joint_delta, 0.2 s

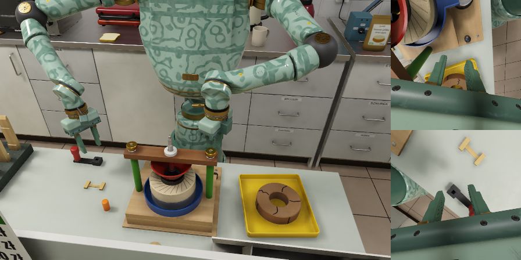R joints 70 66 -108 107 82 -53 9, 371 -318 108, 12 17 -98, 81 -59 0, 45. L joints 76 30 -97 100 101 -93 -17, 416 109 185, 0 0 -100, -88 48 0, 34. Torso joints 464. Base. Camera 1104 135 790, -78 -10 -62, -12 99 0

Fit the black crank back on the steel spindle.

R462507484411605579107500 L478499481495459536723500 B500500500
